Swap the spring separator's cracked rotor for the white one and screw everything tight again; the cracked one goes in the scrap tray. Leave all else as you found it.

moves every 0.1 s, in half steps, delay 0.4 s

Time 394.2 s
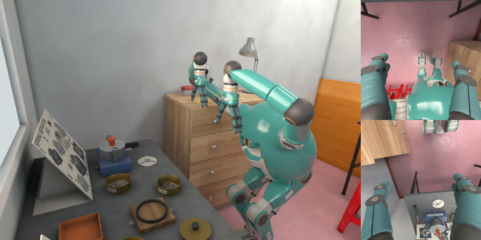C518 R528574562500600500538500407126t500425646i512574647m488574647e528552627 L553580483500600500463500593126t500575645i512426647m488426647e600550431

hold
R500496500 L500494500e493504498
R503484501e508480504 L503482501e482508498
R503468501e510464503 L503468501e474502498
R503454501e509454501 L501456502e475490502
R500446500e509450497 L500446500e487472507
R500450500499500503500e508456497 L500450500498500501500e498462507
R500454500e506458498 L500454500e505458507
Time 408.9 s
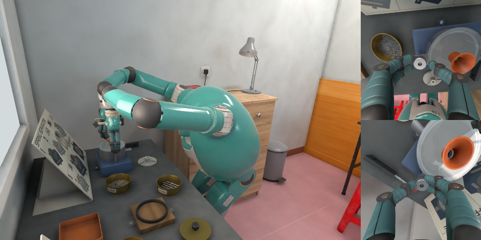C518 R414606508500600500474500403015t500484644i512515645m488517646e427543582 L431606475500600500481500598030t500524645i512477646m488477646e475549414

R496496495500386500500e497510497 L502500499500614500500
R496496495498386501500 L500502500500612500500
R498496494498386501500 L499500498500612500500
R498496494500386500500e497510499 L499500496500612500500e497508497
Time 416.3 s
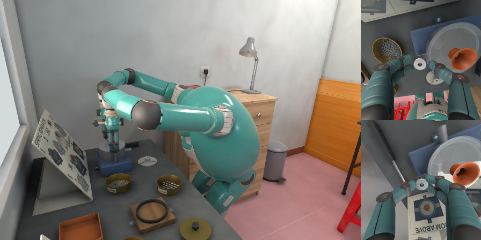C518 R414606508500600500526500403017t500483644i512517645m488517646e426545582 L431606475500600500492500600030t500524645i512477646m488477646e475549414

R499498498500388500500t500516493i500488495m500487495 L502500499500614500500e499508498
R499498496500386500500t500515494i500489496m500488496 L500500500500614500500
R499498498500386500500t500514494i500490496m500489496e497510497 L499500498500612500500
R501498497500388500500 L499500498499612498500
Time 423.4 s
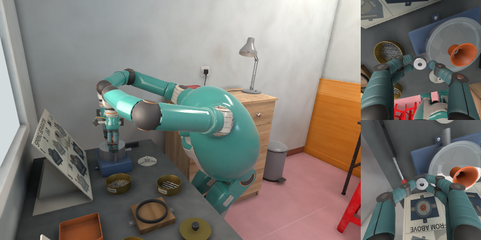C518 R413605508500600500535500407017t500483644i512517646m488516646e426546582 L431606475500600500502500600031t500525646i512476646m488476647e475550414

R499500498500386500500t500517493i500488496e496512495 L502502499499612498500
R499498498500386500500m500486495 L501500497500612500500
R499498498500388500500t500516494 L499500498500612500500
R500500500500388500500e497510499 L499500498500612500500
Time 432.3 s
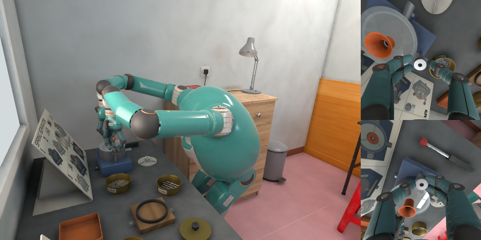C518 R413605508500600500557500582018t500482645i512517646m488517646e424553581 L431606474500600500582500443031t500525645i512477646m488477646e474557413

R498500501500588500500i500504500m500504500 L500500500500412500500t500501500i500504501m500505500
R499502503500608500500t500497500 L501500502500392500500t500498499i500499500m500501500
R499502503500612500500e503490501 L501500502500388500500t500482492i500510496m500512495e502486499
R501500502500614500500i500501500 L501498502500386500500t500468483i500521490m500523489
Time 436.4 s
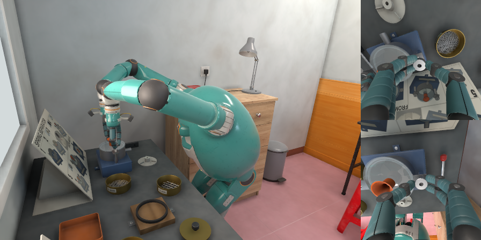C518 R414604508500600500453500588020t500481646i512518647m488517647e431532579 L432601472500600500507500400015t500516644i512485645m488483646e480534416

R501498502498386501500t500523489i500483493m500484493 L555540421500508500500t500470483
R499498503500386500500 L555546421499508498500e573522447
R498498501500388500500 L552554425499508498500e571522454
R498498501500388500500 L550562430500508500500
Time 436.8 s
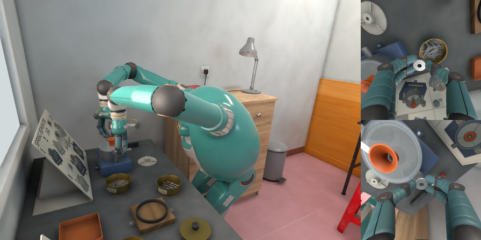C518 R414605508500600500403500525017t500482645i512516646m488516646e429536580 L442604456500600500502500400015t500516644i512485645m488483646e491536404

R498498501500388500500 L543568441500508500500
R498498501500386500500e494516502 L534574452499508498500
R498498501500386500500 L521568469499506498500
R498498501500386500500e496512501 L510556486500504500500
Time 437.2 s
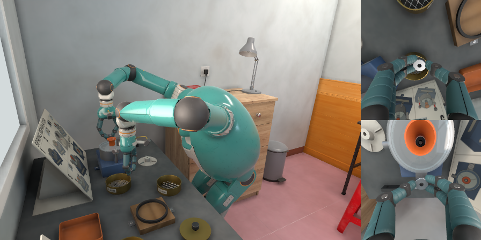C518 R414605508500600500416500445017t500482645i512516646m488516646e428540581 L454615440500600500496500400015t500516644i512485645m488483646e507541392

R498498501500388500500 L502540495
R498498501500388500500e497508497 L502524499
R498498501500386500500 L500510500
R499498498500386500500
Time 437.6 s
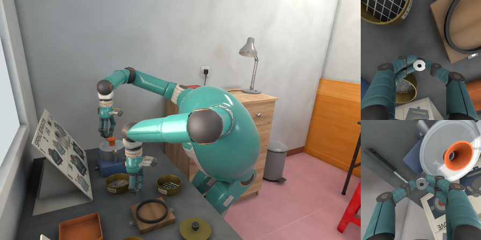C518 R414605508500600500485500401017t500482645i512517646m488516646e427544582 L460630431500600500491500400015t500516644i512485645m488483646e515547386

R499498498500388500500t500526487i500479491m500480492
R499498498500386500500t500523489i500482493m500483493e496512495
R499498498500388500500
R499498498501386502500t500522489e499504496
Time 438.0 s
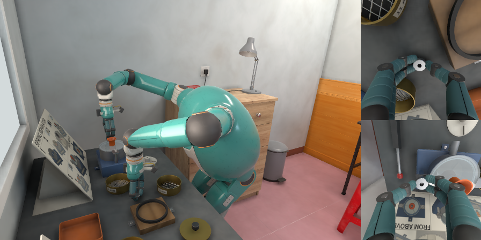C518 R413605508500600499563499422017t500483645i512517646m488516646e426546582 L460634430500600500491500400015t500516644i512485645m488483646e514549386

R500498500500386500500
R500498500500388500500
R500498500500388500500t500525487i500480491m500481492e497510499
R502500499500394500500t500528484i500477489m500478490
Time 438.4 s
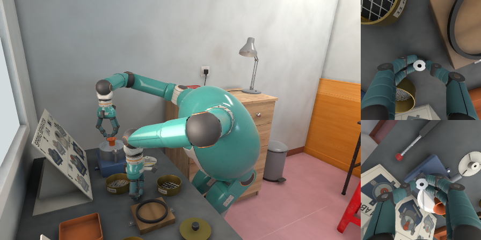C518 R413605508501600500600499494017t500483645i512517646m488516646e425550582 L460634430500600500491500400015t500516644i512485645m488483646e514550386

R500498500500432500500t500531482i500474487m500475488
R500496500t500531482
Rt500529484i500475488m500476489
Rt500524488i500480491m500480492
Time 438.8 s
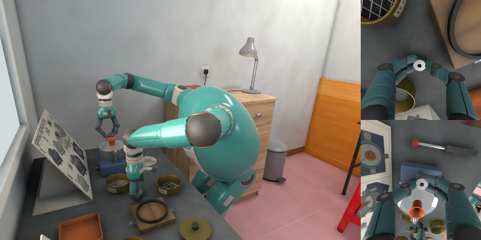C518 R413604508500600500572500569016t500483644i512517646m488516646e424552581 L460634431500600500491500400015t500516644i512485645m488483646e514550386

Rt500522489m500482492
hold
R500498500i500481492 L500502500t500477489i500518492m500521491
R500494500 Lt500492497i500506498m500508498
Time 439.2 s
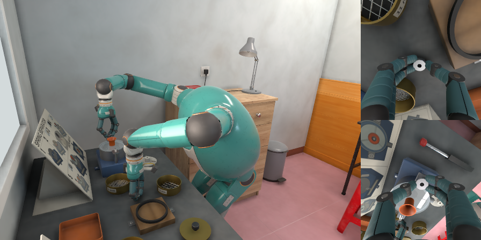C518 R413604508500600500557499582016t500483644i512517646m488516646e424552581 L460634431500600500491500400015t500516644i512485645m488483646e514550386

R500492500 Lt500501500i500499500m500499500
R500488500 Lt500502500i500498500m500498500
R500486500500502500500 Lt500502500i500497500m500497500
R506476504500522500500 Lt500503500i500496500m500496500
R514472510500548500500e508474510 L500498500t500513500i500486500m500487500
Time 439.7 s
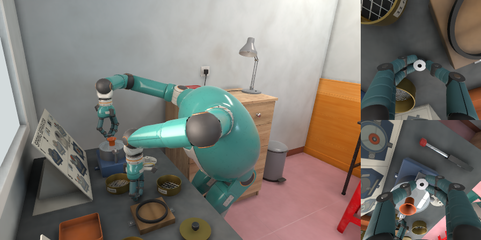C518 R413603508500600500557500582016t500483644i512517646m488516646e424552581 L460634431500600500491500400017t500517645i512484645m488482646e514550386

R533486520500576500500 L500488500t500514500i500485500m500485500
R549510532500598500500 L499476503500502500500i500489500m500489500
R556528538500610500500t500525487i500479490m500480491e509492539 L493458511500510500500t500505500i500495500m500496500
R555536536500614500500t500528485i500476488m500477489e511490537 L485442524500518500500i500498501
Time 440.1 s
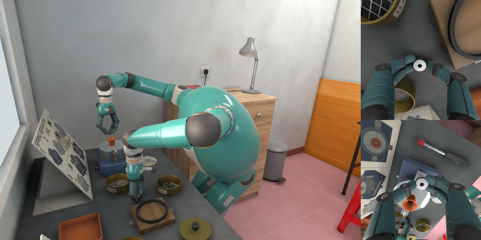C518 R414599508500600500566500575016t500483644i512517646m488516646e425551581 L460634430500600500491500400024t500521645i512480646m488479646e514550386

R552540533499616498500t500531482i500473486m500474487e510494535 L469432545500528500500
R549546532499616498500t500533481i500472486m500473487e508500529 L459434563500534500500
R547548530501614497500e507500525 L452438574500538500500
R547550530501614497500 L449444579500538500500
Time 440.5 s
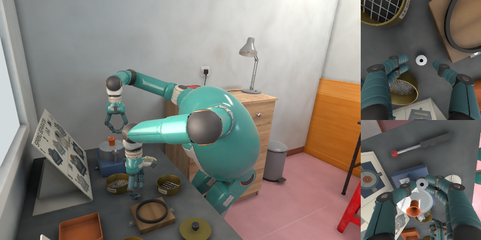C518 R424602515500600500599500513016t500483644i512517646m488516646e427547588 L459628432500600500486500401049t500534645i512468646m488466646e515548386

R544550529500614500500 L448446582500538500500e426472556
R541554526500614500500 L446450582500538500500e428472561
R536556524499612498500 L446454582500538500500
R530556519499606498500 L445458585500538500500
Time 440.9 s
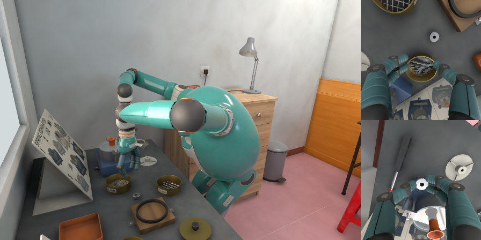C518 R435612521500600500575500434016t500483644i512516646m488516646e429546595 L450614446500600500461500408050t500534645i512466647m488467646e505542392

R520552514501586497500 L445462585500538500500
R511544507500560500500e494518496 L444464587501540502500
R505534502500532500500t500530483i500474487m500475488e495512493 L442472588501538502500
R502522499t500525488i500479490m500479491e497506497 L445484585501536502500
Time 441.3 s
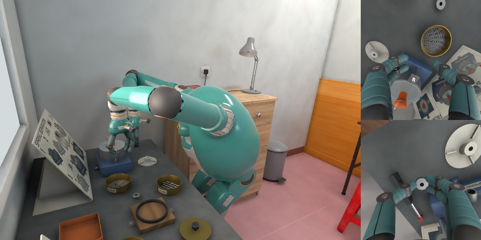C518 R443624527500600500503500400016t500483644i512516646m488516646e429549598 L439603464500600500437500422050t500534645i512466647m488467646e489537405

R500512500t500522489i500481491m500481492 L456516568500530500500
Ri500480491 L471542544500524500500
Rt500523489 L486552520
L496546506501504502500
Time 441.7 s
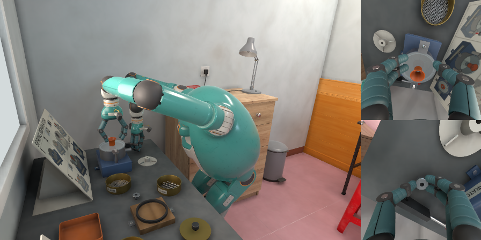C518 R445633528500600500466500406016t500483644i512516646m488516646e428553598 L427596483500600500417500444050t500534645i512466647m488467646e475536422

L500528500
hold
L500500500
hold
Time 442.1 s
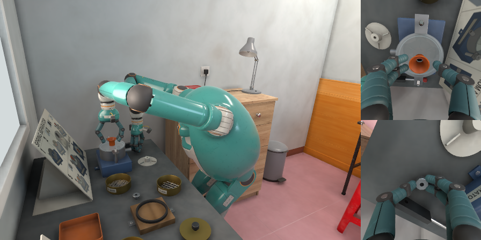C518 R445633528500600500466500406016t500483644i512517645m488516646e428554597 L422604491501600500410500456050t500534645i512466647m488467646e468541432

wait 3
Rt500513495i500489496m500490496 Lt500492501i500509500m500508500
Rt500501500i500499500m500499500 Lt500489501i500512500m500512500
Rt500499500i500501500m500501500 Lt500489500i500512500m500512500
Rt500498500i500503500m500503500 Lt500488500i500513500m500512500
Rt500497500i500504500m500504500 Lt500495498i500504499m500503499
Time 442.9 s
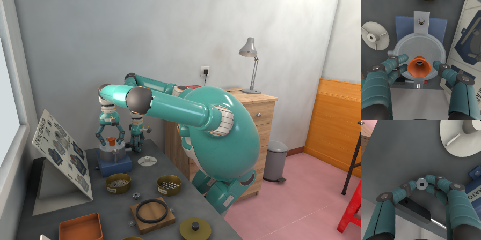C518 R445633528500600500466500406016t500483644i512517645m488516646e428554598 L422607491500600500410500456050t500534645i512467647m488467646e467543432

Rt500494500i500507500m500507500 Lt500481493i500514495m500513496
Rt500493500m500507500 Lt500498500i500502500m500502500
Rt500495500 Lt500485494i500514495m500513496
L502500499t500471485i500526489m500524490
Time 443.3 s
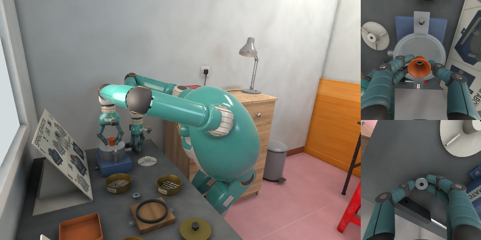C518 R445633528500600500466500406022t500480645i512519646m488519646e428554598 L422607491500600500410500456022t500520646i512481647m488480647e467543432

Lt500462475i500533483m500532484
L500500500t500465478i500530485m500529486
Ri500501500 Lt500468480i500529486m500528486
Lt500470482i500528487m500527487
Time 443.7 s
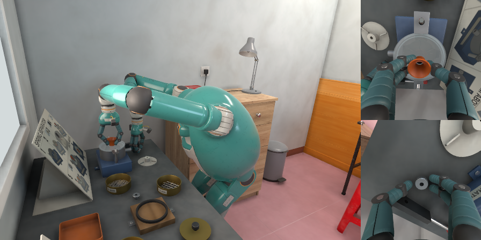C518 R445633528500600500466500406035t500473645i512525646m488525646e428554598 L422607491500600500410500456016t500517644i512483646m488483646e467543432

L500500500t500471483i500527487m500526488
L500496500i500526488e504488501
L500490500t500471484m500525488e504488501
L500486500t500472484
L500486500
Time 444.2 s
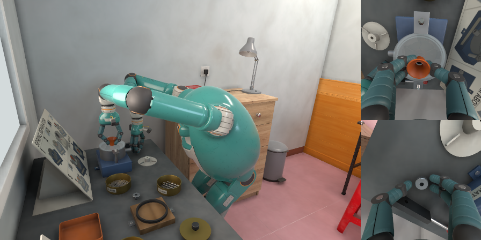C518 R445633528500600500466500406036t500473645i512526646m488526646e428554598 L422607491500600500410500456014t500515644i512484646m488483646e467543432

L500484500
R500498500 L500480500
R500488500 L504466499500510500500
R500474500500506500500 L511452494500526500500
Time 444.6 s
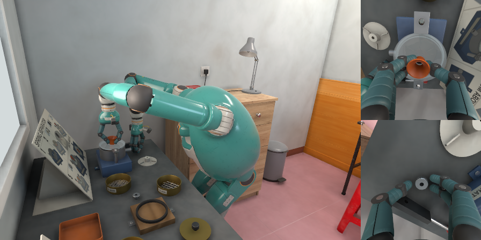C518 R445633528500600500466500406036t500473645i512526646m488526646e428553597 L422605491500600500410500456014t500515644i512484646m488483646e468541432

R499454498500530500500 L538450482500548500500t500473485i500525488
R495434491500558500500 L570460469500568500500
R486420477502586499500 L588486461500578500500
R477416464502604499500e508450476 L596512458500580500500
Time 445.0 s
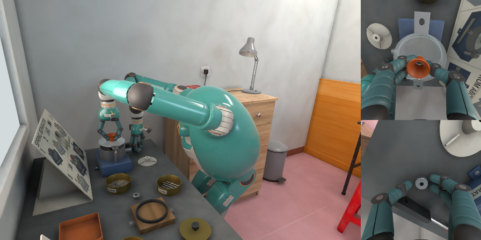C518 R445632528500600500466500406036t500473645i512526646m488526646e428553598 L422600491500600500409500459014t500515644i512484646m488483646e469539432

R466426446502612499500e504452456 L594534459501580497500e541518430
R458438434500616500500e499460443 L589546463499580498500e540522437
R455454425501616502500e497468431 L583558465499580498500e535530443
R451468420503616501500e496474423 L577568467499580498500e533538448
